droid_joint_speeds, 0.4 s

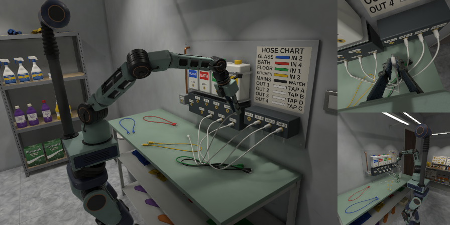R joints 62 49 56 70 -33 52 -11, 665 -313 313, 48 1 -88, -1 -100 -2, 14. Torso joints 399. Base. Camera -197 -1106 700, 48 82 -32, 85 -52 -6

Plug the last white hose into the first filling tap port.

[-0.24, 0.28, -0.14, -0.28, -0.08, -0.07, -0.05, 0.94, 0.000, 0.000, 0.000, 0.000]
